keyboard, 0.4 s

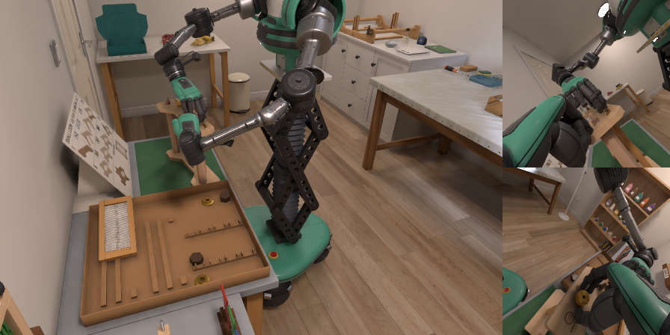R -190 503 1101, 4 100 2, 65 -1 -76, 34, tips 15 22 124, 24 71 125, 6 71 125, -10 40 66, -22 39 60. L -190 513 1002, -17 69 71, 17 73 -66, 0, tips 21 -44 81, 17 -48 125, 6 -43 75, -10 -40 66, -23 -39 59. Base. Camera 750, 0 54 84, 100 0 0

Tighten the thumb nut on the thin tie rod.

R> x8 thumb 0 5 0 index 0 -7 0 middle 0 -6 0 L> index 0 -1 0
